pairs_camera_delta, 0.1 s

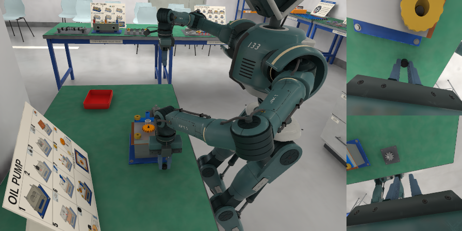R -44 -262 1147, -4 85 52, -14 -52 84, 26. L -32 181 859, -4 85 53, 99 -3 14, 19. Base. Camera 638, 4 -85 -52

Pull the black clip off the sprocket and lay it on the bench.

R: position x=+0 y=+0 z=+0 | L: position x=-1 y=+15 z=+9 rotation rx=+0.0 ry=-0.1 rz=+0.2 grip=-18 | base forward=+0 left=+0 turn_left=+0.0
